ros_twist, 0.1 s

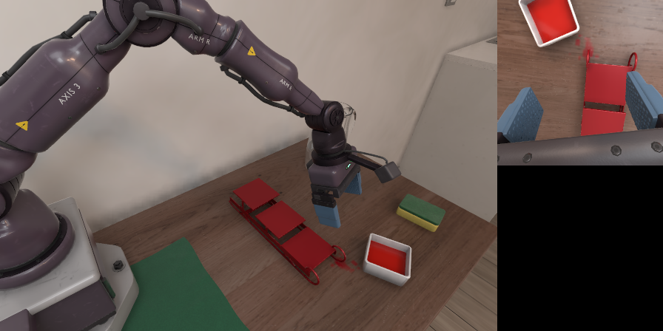R 491 -212 941, 14 -32 -94, -96 -27 -5, 94. Camera 122 -410 1320, 47 64 -61, 80 -59 0

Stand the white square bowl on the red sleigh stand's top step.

twist: {linear: {x: 0.131, y: -0.168, z: -0.111}, angular: {x: -0.19, y: 0.00, z: 0.28}}
gripper: {position: 0.094}
